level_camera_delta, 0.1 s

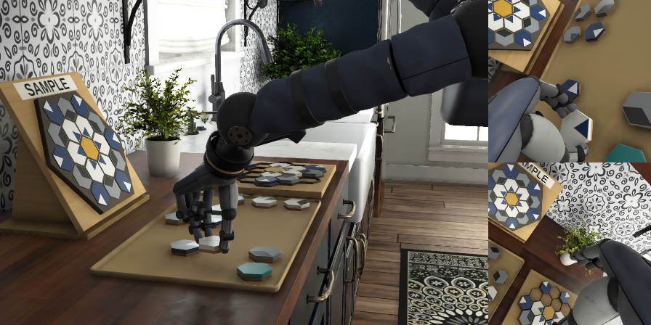R 92 -46 1335, 0 100 0, -96 0 28, 96, tips 15 -12 123, 21 106 124, 4 106 125, -13 107 122, -28 104 102. L -47 317 924, 0 100 0, 56 0 -83, 42, tips 15 -18 124, 24 -75 126, 6 -75 125, -10 -40 62, -21 -39 56. Camera 1283, 0 21 98, 100 0 0

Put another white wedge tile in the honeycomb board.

R500500500 L507492547500508500485t501489498i500506499m500505499r500500497l500500499
